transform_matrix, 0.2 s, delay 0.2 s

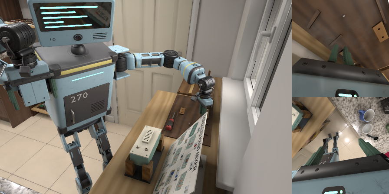R 328 -281 417, 0 0 -100, 0 -100 0, 110. L 483 543 78, 2 7 -100, -90 44 1, 18. Base. Camera 990 -383 760, -64 58 -50, 66 75 2
right matrix: 1.000 0.001 0.003 0.328 0.001 -1.000 0.001 -0.281 0.003 -0.001 -1.000 0.417; gripper: 0.110
left matrix: -0.438 -0.899 0.021 0.483 -0.897 0.438 0.066 0.543 -0.068 0.010 -0.998 0.078; gripper: 0.018
base: 0.000 0.000 0.000

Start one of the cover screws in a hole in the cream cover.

right matrix: 1.000 0.001 0.002 0.329 0.001 -1.000 0.001 -0.281 0.002 -0.001 -1.000 0.417
left matrix: -0.351 -0.936 0.016 0.483 -0.933 0.351 0.083 0.608 -0.084 0.014 -0.996 0.053
